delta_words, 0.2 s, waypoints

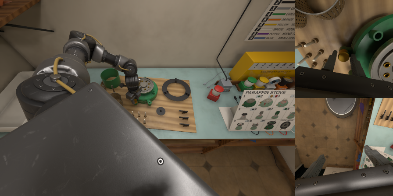R 423 337 -25, 0 100 0, -31 0 95, 110. L -87 700 459, 0 100 0, 57 0 82, 37. Base. Head 43 56. Camera 781, 0 83 56, 100 0 0

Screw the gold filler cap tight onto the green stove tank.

R right 0 L right 0 ccw 29 B500500500
